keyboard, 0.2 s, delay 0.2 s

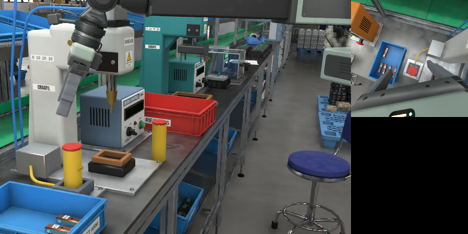R -248 230 895, -34 94 -9, -24 0 97, 110. Camera 460, 1 27 96, 100 -4 0

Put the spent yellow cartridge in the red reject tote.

> f22 l1
